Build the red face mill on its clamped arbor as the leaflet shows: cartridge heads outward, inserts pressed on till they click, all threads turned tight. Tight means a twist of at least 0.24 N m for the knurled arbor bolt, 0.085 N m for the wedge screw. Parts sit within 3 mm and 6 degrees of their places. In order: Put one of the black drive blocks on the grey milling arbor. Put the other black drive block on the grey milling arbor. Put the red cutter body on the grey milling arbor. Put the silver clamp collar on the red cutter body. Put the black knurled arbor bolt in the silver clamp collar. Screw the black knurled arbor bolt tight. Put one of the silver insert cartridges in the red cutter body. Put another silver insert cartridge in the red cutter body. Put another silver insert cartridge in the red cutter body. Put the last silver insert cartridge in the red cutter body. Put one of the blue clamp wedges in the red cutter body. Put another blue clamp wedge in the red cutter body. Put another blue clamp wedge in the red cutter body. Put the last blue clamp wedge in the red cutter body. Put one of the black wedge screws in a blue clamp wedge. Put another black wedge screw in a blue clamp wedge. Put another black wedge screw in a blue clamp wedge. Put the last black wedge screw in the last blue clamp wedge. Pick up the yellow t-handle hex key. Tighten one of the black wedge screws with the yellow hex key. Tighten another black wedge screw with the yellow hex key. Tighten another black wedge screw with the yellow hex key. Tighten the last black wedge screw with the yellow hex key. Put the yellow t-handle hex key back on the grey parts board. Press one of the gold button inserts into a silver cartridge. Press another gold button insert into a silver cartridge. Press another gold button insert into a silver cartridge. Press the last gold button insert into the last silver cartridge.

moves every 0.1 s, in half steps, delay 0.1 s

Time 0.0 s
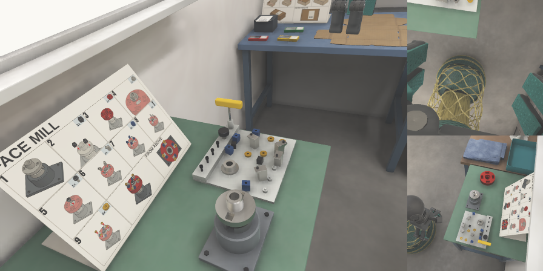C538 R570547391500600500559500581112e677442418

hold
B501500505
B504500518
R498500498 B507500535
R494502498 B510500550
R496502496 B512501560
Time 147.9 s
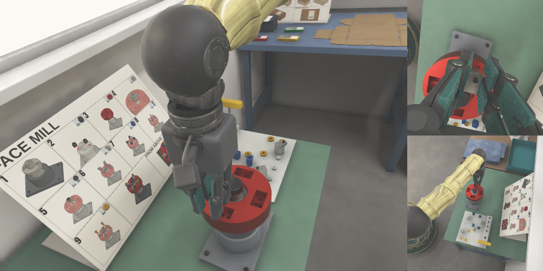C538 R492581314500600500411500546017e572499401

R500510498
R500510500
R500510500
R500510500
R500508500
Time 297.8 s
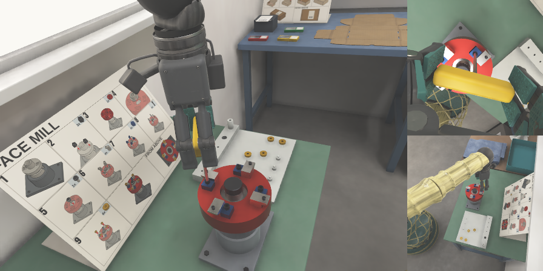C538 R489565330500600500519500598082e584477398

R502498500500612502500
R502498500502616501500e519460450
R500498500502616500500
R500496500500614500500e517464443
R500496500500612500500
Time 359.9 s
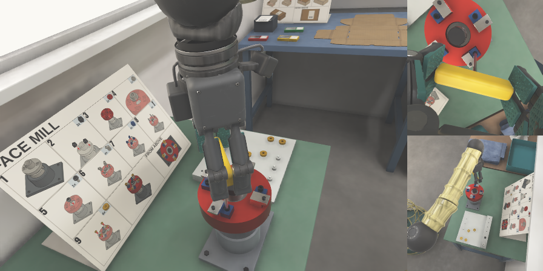C538 R497564315500600500516500401083e570513411

R501498498500588502500e505480497
R501498498500602502500
R501498498498604500500e507474496
R501498498498604500500
R501498498500604500500e508474492
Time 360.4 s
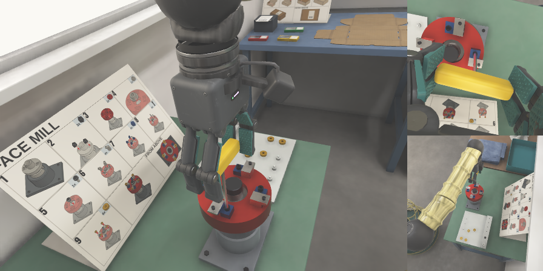C538 R498565315500600500431500428083e573506410

R499498496500604500500
R500498498500604500500e508474490
R500498498498604500500
R500498498498602500500e510470489
R500498498500604500500e509470486
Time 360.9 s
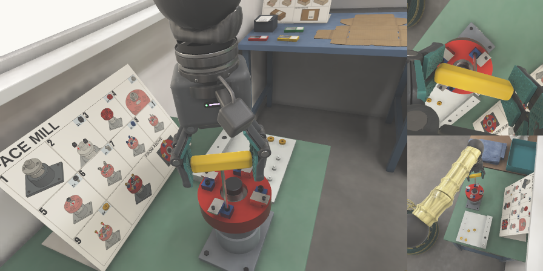C538 R497565315500600500402500518083e575498407

R498498499500604500500
R498498499500604500500e510466483
R498498500500606500500
R498498500500608500500e514464482
R500498500500610500500
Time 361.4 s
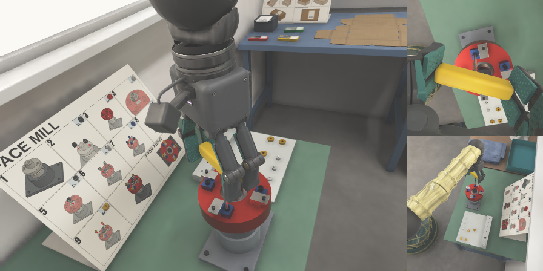C538 R497565315500600500464500593083e578489402

R500498500500608502500e517462477
R500498500500608500500
R500496502498608500500e518460473
R500496502498610500500e520458473
R502496501500610502500e519458467
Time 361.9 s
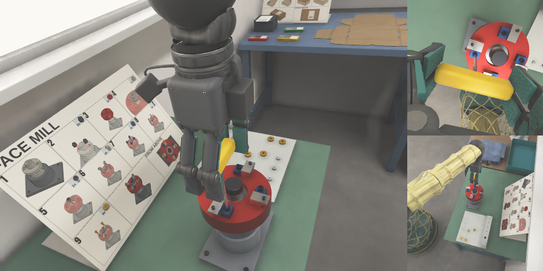C538 R497565316501600500562500578083e583478394

R502496500500610502500
R502496500500610502500e523456456
R500496500500582502500
R500496500500538502500
hold
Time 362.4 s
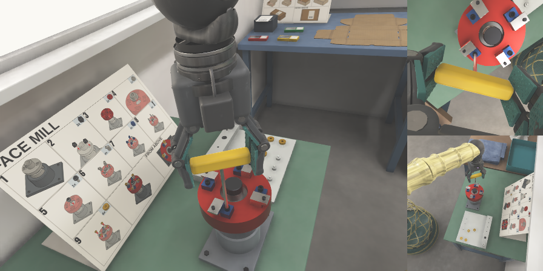C538 R497565316500600500599500510083e588469385

hold
R500496502500510502500
R500496502500522502500
R500496500500528502500
R500496500500526500500e506492488
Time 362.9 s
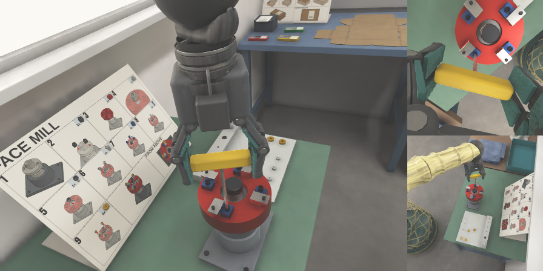C538 R497565316500600500600500494083e589467384

R500496500500516500500
R500496500500506502500
hold
hold
R498496500500488500500
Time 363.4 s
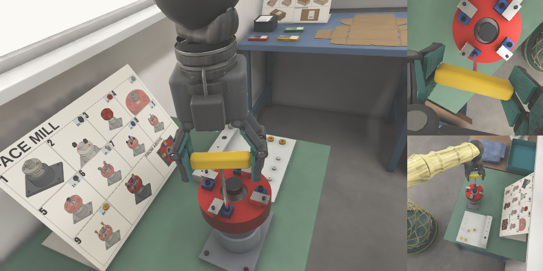C538 R497565316500600500600500491083e589467383

R498496500500476502500
R500492500500480502500
R500488500500486502500e501500512
R504478501500474502500e501502520
R507470503500454500500e500506527
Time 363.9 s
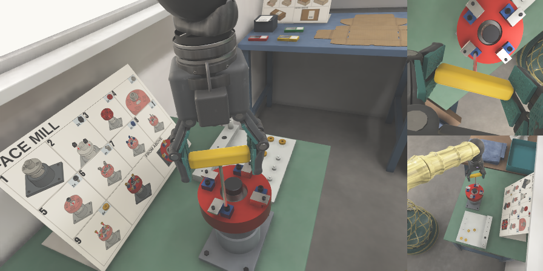C538 R497562316499600500599501511083e589468386

R509478504500426498500e494518538
R513492505501404498500e488530546
R513502505502396500500e485536551
R513500505500394500500e487536548
R513500505500392498500e486538544
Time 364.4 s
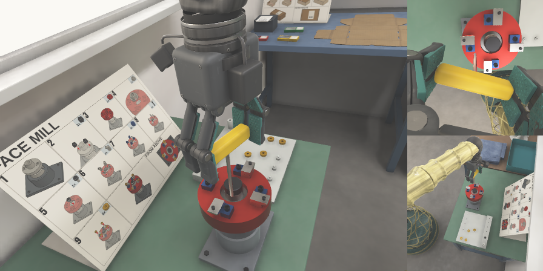C538 R500559317499600500555500583083e586475399

R513500505500394498500e487540542
R513500505500394500500e488536538
R513500505500394500500e488538536
R513500505502394500500e487538532
R513500505502394500500e489538531
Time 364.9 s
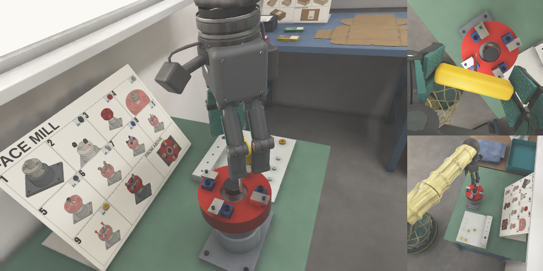C538 R504559319500600500449500586083e583486409

R513500505500394498500e490538529
R513500505500394498500e490538527
R513500505500392500500e491536525
R513502503500392500500e491534523
R513500505502394500500e493534522
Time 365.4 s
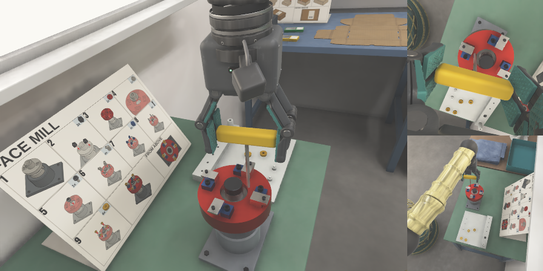C538 R508559321500600500400500501083e580496417

R513500505502394500500e492534520
R513500505500392498500e494532518
R513500505500394498500e494532518
R513500505500392500500e494534518
R513500505500392500500e495530515
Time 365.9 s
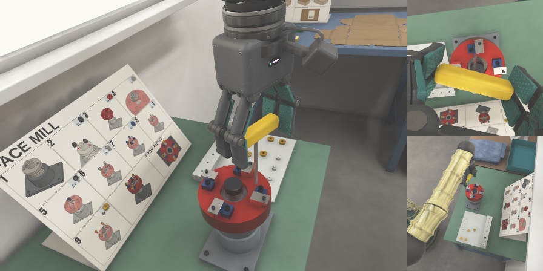C538 R511559322500600500438500421083e579505422

R513500503500396500500e495530513
R513500503500404500500e494528512
R509510504502426500500e496526511
R505520503502454500500e496522507
R504516499500478498500
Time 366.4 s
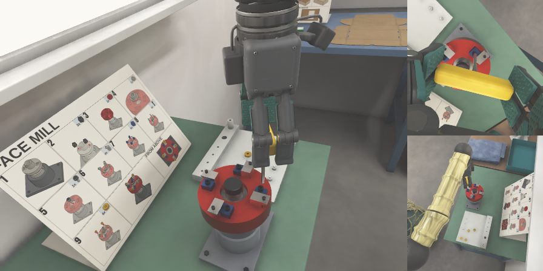C538 R514562323500600500513500401083e578512425

hold
R500498500500500500500
R500498500
hold
hold
hold
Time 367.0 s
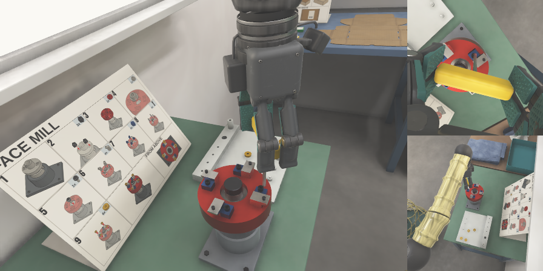C538 R514562323500600500513500401083e577513425

R498500500500502500500
R494504499500506502500
R494506499500508502500
R496506499
R498504500500502500500
R500504500
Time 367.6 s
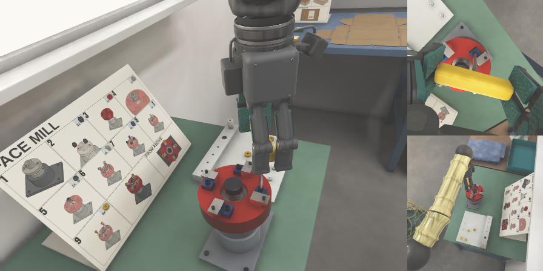C538 R513563323499600500509500400083e577513425

R500506500
R500506500
R500506500500504500500
R502506500500538500500e502496500
R500500500500500500500
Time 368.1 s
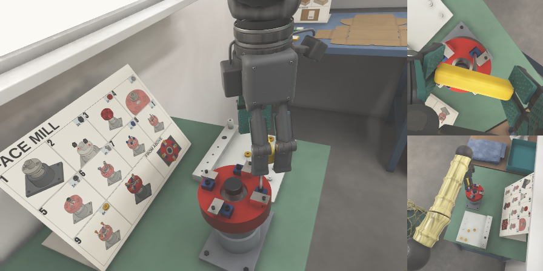C538 R513564323499600500497500400083e577512425

hold
hold
hold
hold
hold
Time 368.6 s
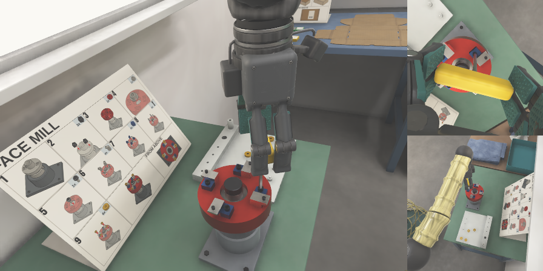C538 R513564323500600500508500400083e577512425

R500496500
R500492500
R504490499
R508492500
hold
R502500500
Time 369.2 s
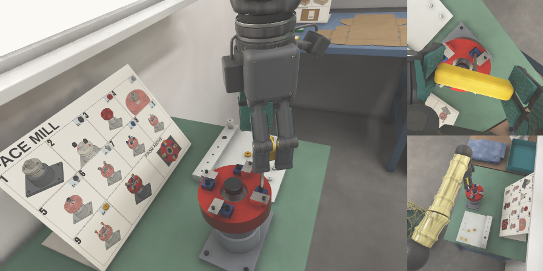C538 R514562324499600500508500400083e578511426

hold
hold
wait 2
R498502499500502500500
R493504497500506500500
R496504499
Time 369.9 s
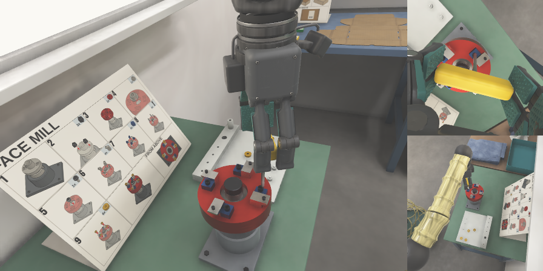C538 R513563323500600500507500400083e578511425

R498504500
R500504500
R500504500
R500504500
R500506500500508500500e496508501
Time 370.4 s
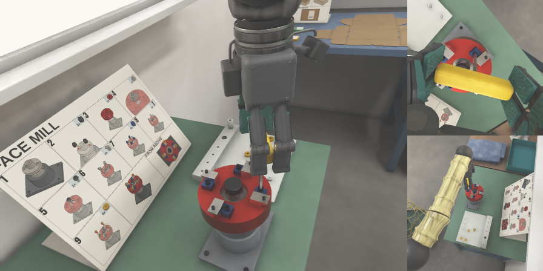C538 R513564323499600500505500400083e578512425

R501506498500542500500e500498500
R500500500500498500500
hold
hold
hold
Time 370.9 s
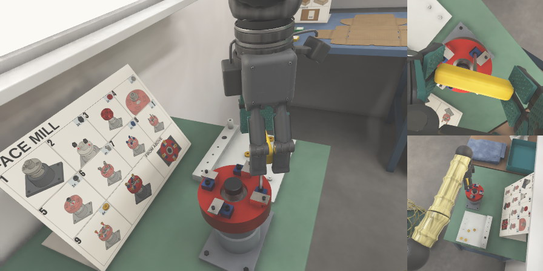C538 R513564323499600500504500400083e578512425

hold
hold
R500494500
R500490500
R504488499
R508492498
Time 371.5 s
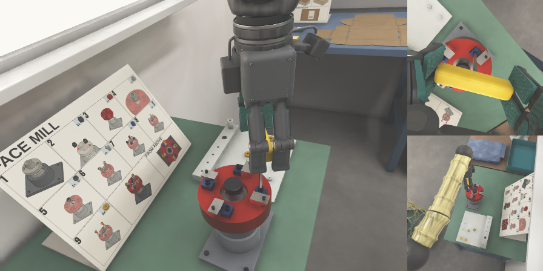C538 R513562323499600500504500400083e578511425

R506496501
hold
hold
hold
hold
R500502498500502500500
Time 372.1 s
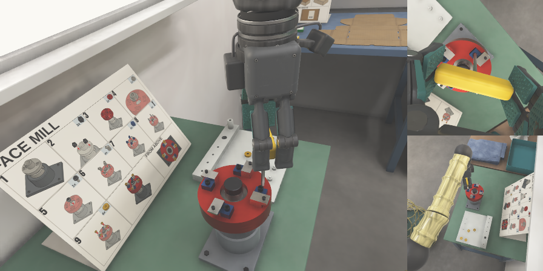C538 R514562324499600500503500400083e578510426

R496504499500504500500
R494506499500506498500
R496506499
R498506499
R502504500e498508500
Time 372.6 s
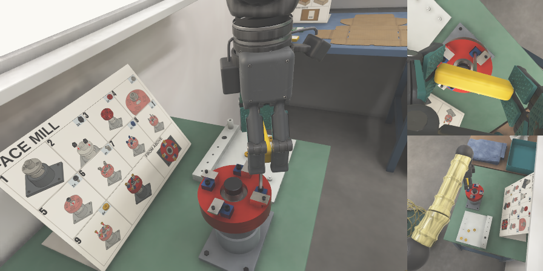C538 R513564323500600500500500400083e578511425

R502504500e498508500
R500504500e498506500
R500506500500510500500e498502499
R501506498500548500500e501490498
R500500500500498500500
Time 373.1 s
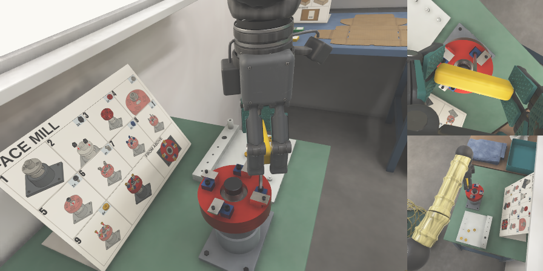C538 R513564323499600500484500401083e578510425

hold
hold
R500500500500502500500
Re498506500
hold
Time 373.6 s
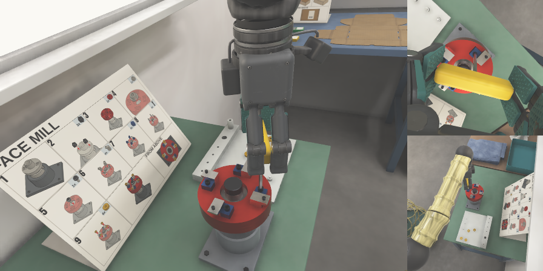C538 R513564323500600500498500400083e578511425

hold
R500496500
R500490498
R504488499
R508492498
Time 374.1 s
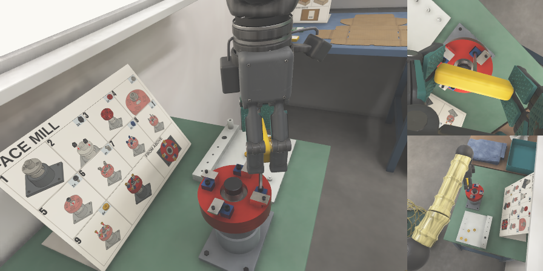C538 R513562323500600500498500400083e578511425

R508496500
hold
hold
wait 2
R498500499500502500500
R496504499500508500500
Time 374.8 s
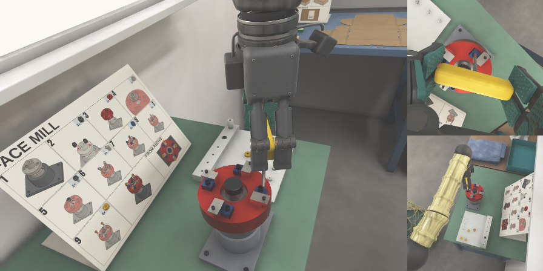C538 R514562323500600500497500400083e578510425

R494506499500512500500
R496506499500508500500
R498504500
R500504500
R500504500
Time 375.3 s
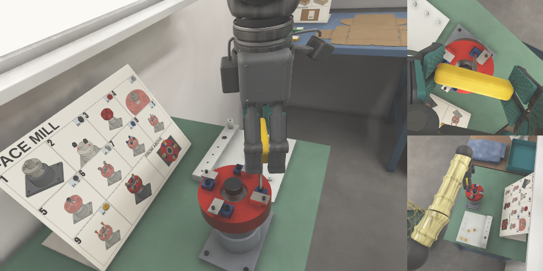C538 R513563323500600500492500400083e578510425

R500504500
R500506500500506500500e498508500
R501506498500540500500e500498498
R500500500500498500500
R500502500
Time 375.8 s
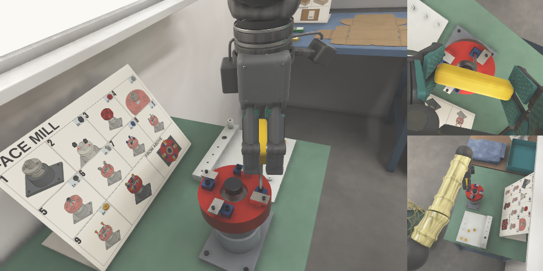C538 R513564323499600500478500402083e578510425

hold
hold
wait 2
R500500500
R500494500
R504492499
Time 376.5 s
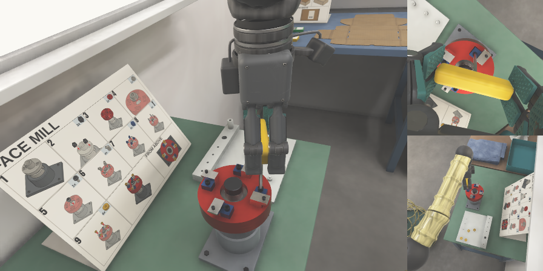C538 R513564323500600500491500400083e578510425

R508492498
hold
R504498499
R500500500
hold
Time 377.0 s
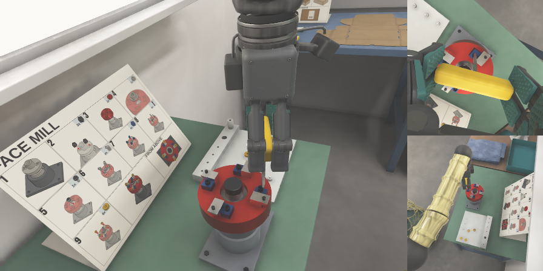C538 R514563323500600500491500400083e579509425

hold
R500500500500492500500
R498500500502456500500e494516499
R496500501502418500500
R494502501500400500500e490528500
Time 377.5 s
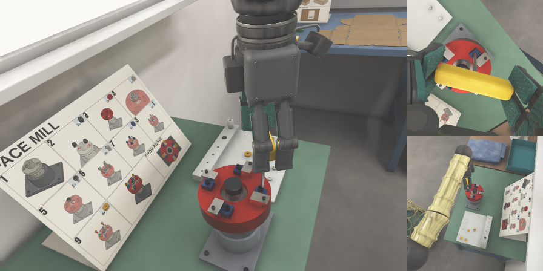C538 R513563324500600500533500406083e578512425

R494502501500402500500e490532502
R496502501500424500500
R498504500502464500500
R500504500
R500506500
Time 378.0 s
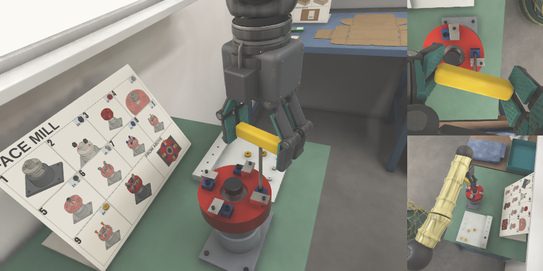C538 R513563324500600500571500429083e576516426

R498506500500502500500
R498506500
R500506500500524500500e500500500
R500500500500500500500
hold
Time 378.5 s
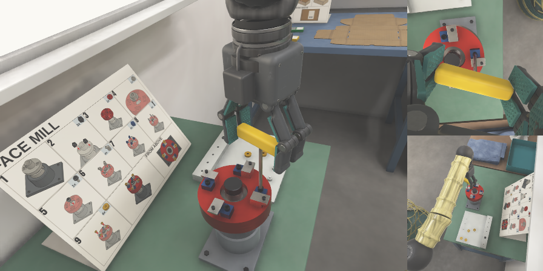C538 R512564324500600500568500427083e576516426

hold
hold
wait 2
R500492498
R500484500
R502484501
